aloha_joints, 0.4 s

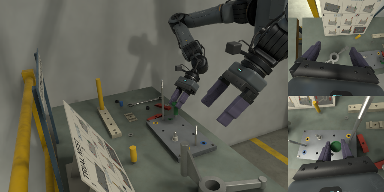R joints 74 58 -107 132 -26 -59 -64, 454 -169 121, 70 15 -70, 21 -98 0, 34. L joints 113 61 -109 119 -54 -18 -50, 571 247 307, 65 -17 -74, -26 -97 0, 94. Torso joints 492. Camera 919 677 587, -32 -86 -40, -92 38 -6
[1.971, 1.062, -1.895, 2.079, -0.949, -0.314, -0.881, 1.00, 1.299, 1.014, -1.875, 2.297, -0.452, -1.025, -1.125, 0.36, 0.492]

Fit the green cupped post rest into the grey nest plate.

[1.973, 1.061, -1.894, 2.079, -0.952, -0.313, -0.879, 1.00, 1.314, 1.196, -2.003, 2.283, -0.148, -0.845, -1.474, 0.25, 0.491]
